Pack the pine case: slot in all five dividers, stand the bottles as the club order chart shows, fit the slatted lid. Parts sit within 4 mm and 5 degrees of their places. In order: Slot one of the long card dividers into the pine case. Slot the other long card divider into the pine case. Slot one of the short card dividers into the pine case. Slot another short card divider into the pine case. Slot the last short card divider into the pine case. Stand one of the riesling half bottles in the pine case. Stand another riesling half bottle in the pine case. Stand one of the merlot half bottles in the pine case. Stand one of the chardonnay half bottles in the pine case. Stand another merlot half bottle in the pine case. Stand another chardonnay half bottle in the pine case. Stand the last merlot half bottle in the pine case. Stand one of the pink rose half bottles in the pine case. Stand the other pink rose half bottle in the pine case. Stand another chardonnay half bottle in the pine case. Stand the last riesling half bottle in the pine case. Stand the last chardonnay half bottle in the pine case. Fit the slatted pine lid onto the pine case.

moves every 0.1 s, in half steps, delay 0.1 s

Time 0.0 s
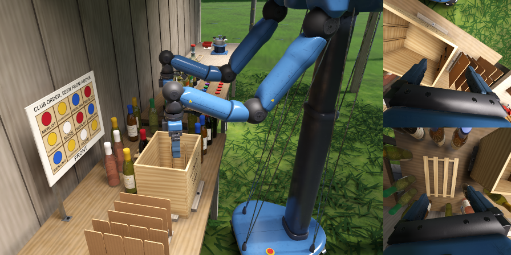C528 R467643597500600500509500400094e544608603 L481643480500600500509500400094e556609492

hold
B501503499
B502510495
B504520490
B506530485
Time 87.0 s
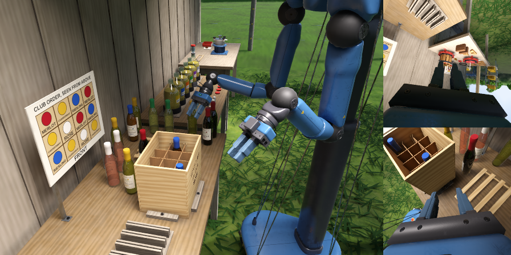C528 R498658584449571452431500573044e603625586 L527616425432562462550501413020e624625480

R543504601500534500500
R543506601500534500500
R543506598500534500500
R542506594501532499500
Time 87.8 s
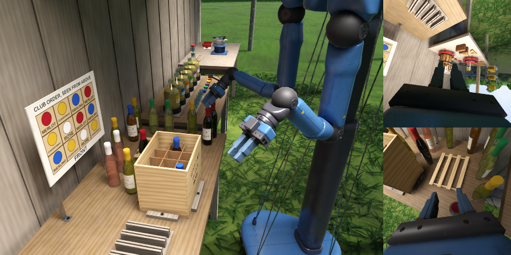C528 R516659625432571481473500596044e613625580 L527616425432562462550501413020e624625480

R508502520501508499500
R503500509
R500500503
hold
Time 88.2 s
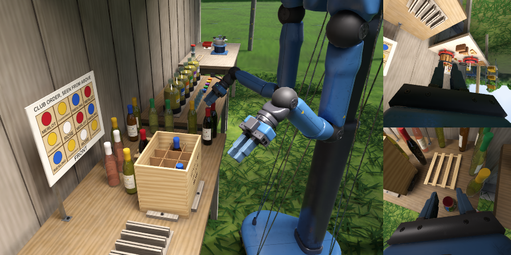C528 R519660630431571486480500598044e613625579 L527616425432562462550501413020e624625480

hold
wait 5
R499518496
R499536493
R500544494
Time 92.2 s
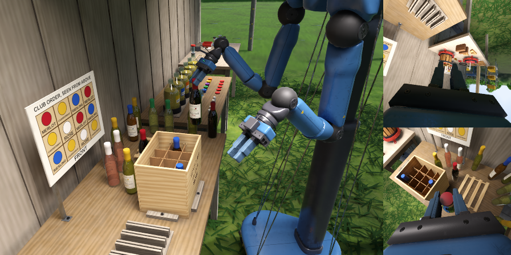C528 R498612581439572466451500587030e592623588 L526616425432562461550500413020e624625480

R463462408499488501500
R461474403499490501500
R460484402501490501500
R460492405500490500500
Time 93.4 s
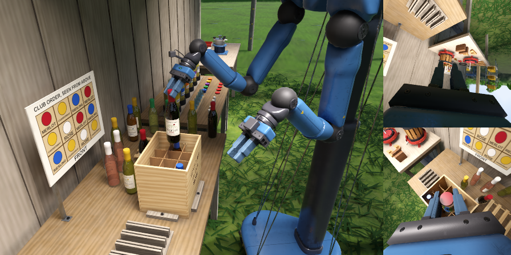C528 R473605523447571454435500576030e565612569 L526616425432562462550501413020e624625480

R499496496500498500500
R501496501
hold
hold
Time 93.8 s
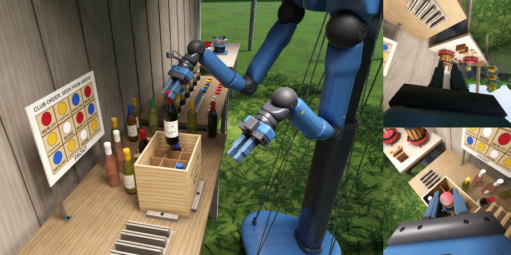C528 R472605521447571454434500575030e563611568 L526616425432562462550501413020e624625480

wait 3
R504494501
hold
R504494501
hold
hold
R503516500
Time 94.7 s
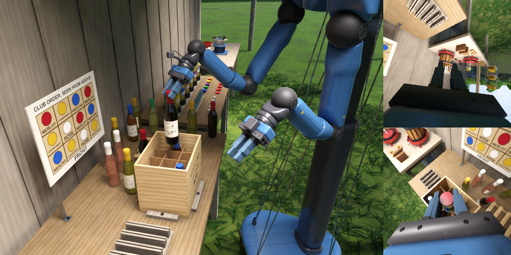C528 R472605521447571454434500575030e564612568 L526616425432562462550501413020e624625480

R503540500
R504556501
R503558500
R504554501
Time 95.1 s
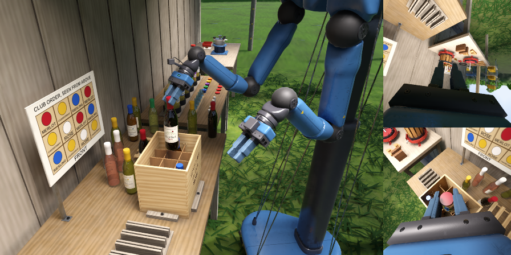C528 R472613521447571453434500575030e568614570 L526616425432562462550501413020e624625480

R504546501
R503542503
R504546501
R503562500
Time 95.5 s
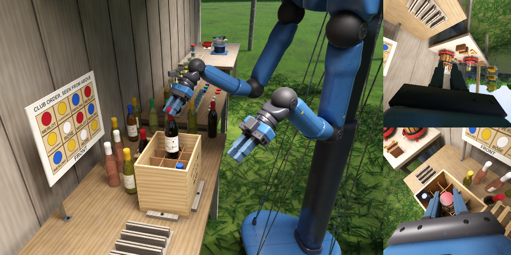C528 R472625521447571454434500575030e573617571 L526616425432562462550501413020e624625480

R503578500
R504590501
R504592501
R504590501
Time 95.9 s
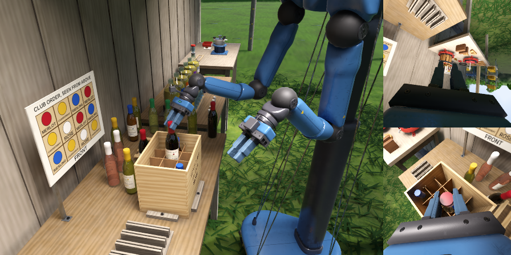C528 R472643521446570453434500575030e578619573 L526616425432562462550501413020e624625480

R503584503
R504572501
R504556501
R504538501
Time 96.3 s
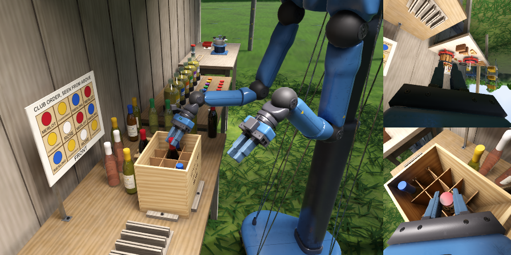C528 R472663521447571453434500575030e579620574 L526616425432562462550501413020e624625480

R503524503
R501512501
R500506500500500500510
R503500500500500500505
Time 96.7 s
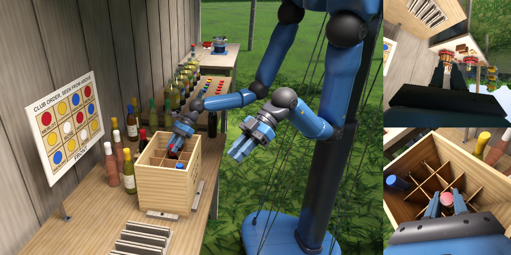C528 R472670521447571454434500575030e579619573 L526616425432562462550501413020e624625480

hold
hold
hold
hold
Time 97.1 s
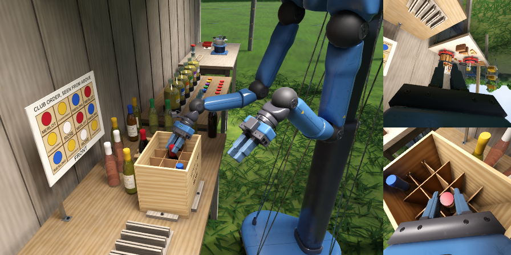C528 R472670521447571454434500575035e579619573 L527616425432562462550501413020e624624480

hold
R500500500
hold
R499500499
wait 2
R500500500
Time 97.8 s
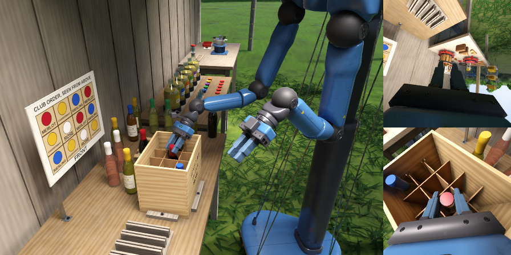C528 R472670521447571454434500575035e578619573 L527616425432562462550501413020e624624480

hold
R500496500
R500478500
R501458501
R501454501
R501460504500500500509
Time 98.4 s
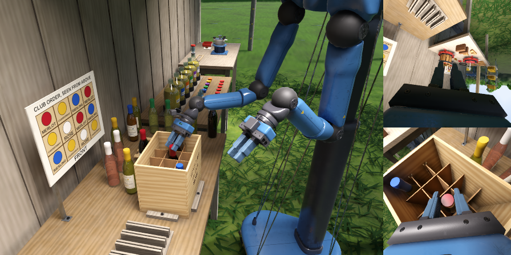C528 R472666521447571454434500575035e579619573 L526616425432562462550501413020e624625480

R503466523500502500500
R507472547500504500500
R513476571500504500500
R516478591500506500500
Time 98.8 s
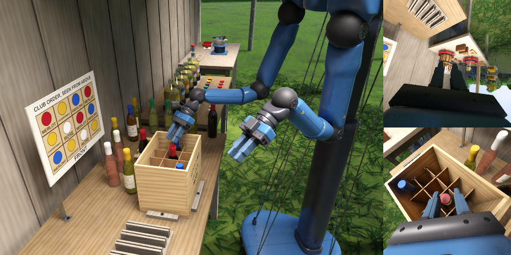C528 R473658526446571455435500576035e581620575 L526616425432562462550501413020e624625480

R517484601500506500500
R520492603500506500500
R519498605500506500500
R517500603500508500500
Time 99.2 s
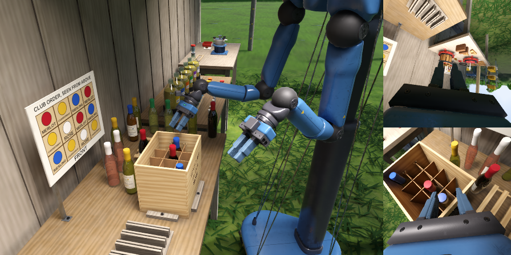C528 R477654548444571457439500579044e588623581 L527616425432562462549501413020e624625480

R517502603500508500500
R517506603501506499500
R517506603500506500500
R517506603500508500500
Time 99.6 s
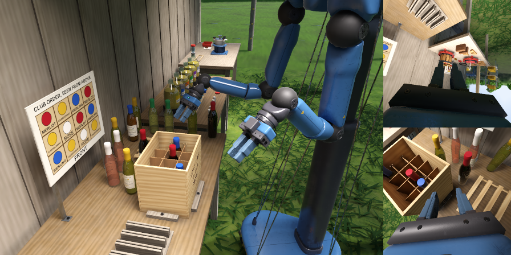C528 R481655571442571460443500582044e593624585 L527616425432562462549501413020e624625480

R519506605501508499500
R519506602500506500500
R517506603501506501500
R519506605503508500500
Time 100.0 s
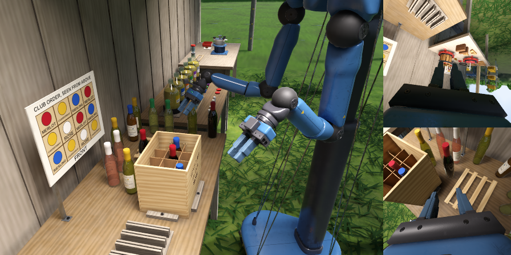C528 R485656594440571462447500585044e594624589 L527616425432562462549501413020e624625480

R519506605501508499500
R517506603500506500500
R517506603500506500500
R517504603500508500500
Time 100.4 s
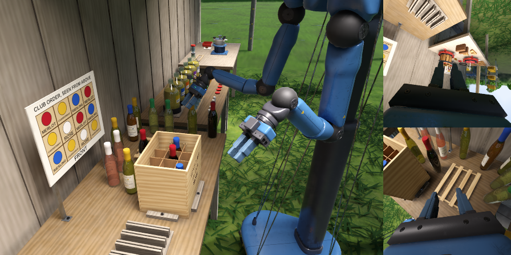C528 R489658618438571466451500587044e592623595 L527616425432562462549501413020e624625480

R519506602501508499500
R519506596501506499500
R515504584500506500500
R512502569500506500500
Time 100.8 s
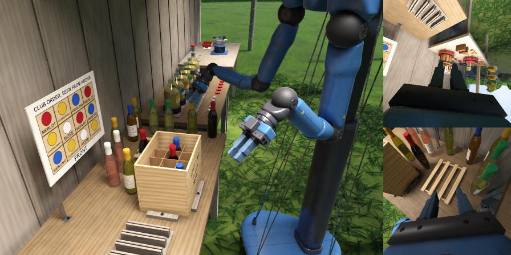C528 R493659641437571469456500590044e588620604 L527616425432562462549501413020e624625480

R508502551
R507502535501502499500
R504500518
R501498507
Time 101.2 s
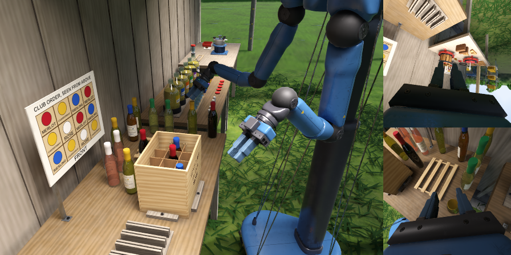C528 R495660653436571471459500591044e585618610 L527616425432562462550501413020e624625480

R500498503
hold
R500500500
hold
R500504500
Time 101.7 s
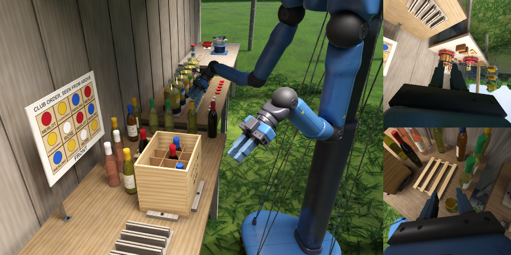C528 R495660654436571471459500591044e585618611 L527616425432562462550501413020e624625480

R500518503
R500534506
R500542503
R500542503
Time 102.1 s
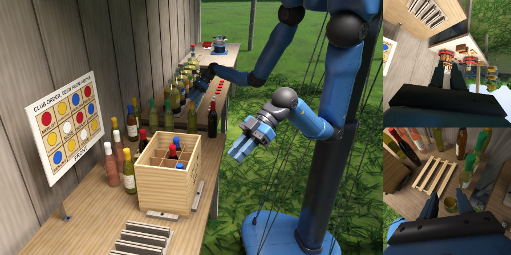C528 R495664655436571471459500591044e585617611 L527616425432562462550501413020e624625480

R500534500
R500524500
R500514500
hold
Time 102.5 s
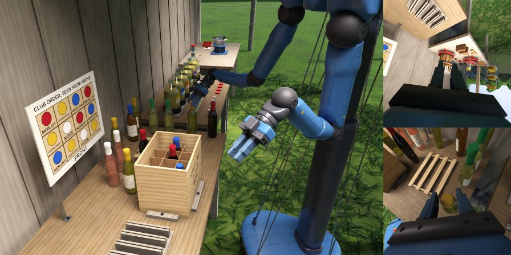C528 R495672655436571471459500591044e584617612 L527616425432562462550501413020e624625480

hold
R500500500500500500473
hold
hold
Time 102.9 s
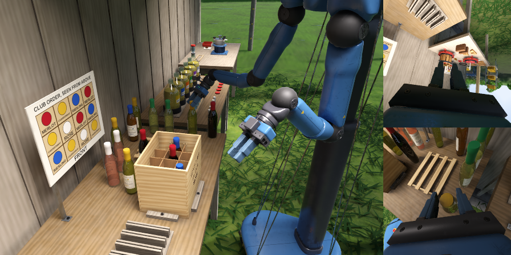C528 R495672655436571471459500591042e584617612 L527616425432562462550501413020e624625480

hold
hold
R501500501
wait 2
R500500500
hold
R501488499
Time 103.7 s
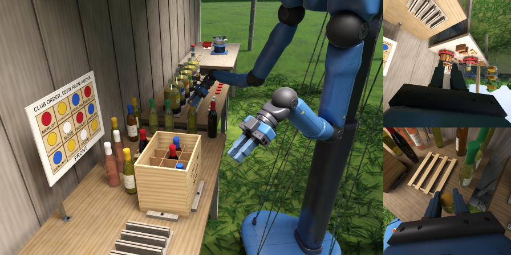C528 R495672655436571471459500591030e584617612 L527616425432562462550501413020e624625480

R501464496500496500500
R497434483500490500500
R493416462500484503500
R492410438500480503500
